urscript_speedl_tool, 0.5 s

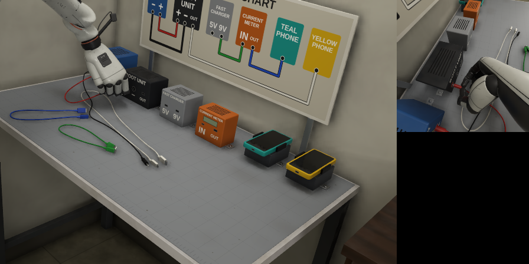R -204 635 1564, 6 82 56, 68 38 -62, 0, tips 23 56 154, 26 77 157, 10 62 95, -15 59 84, -31 58 76. Base. Camera 674, 6 44 90, 99 -14 0

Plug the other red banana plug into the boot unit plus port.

speedl(in_tool([0.013, 0.000, 0.002, 0.00, 0.00, 0.00]), a=5)
rq_move(255)
set_thumb([0.002, 0.007, -0.005])
set_index([0.000, -0.005, -0.003])
set_middle([0.000, 0.001, -0.005])
set_ring([0.000, 0.002, -0.003])
set_little([0.001, 0.000, -0.002])
set_base([0.000, 0.000, 0.000])
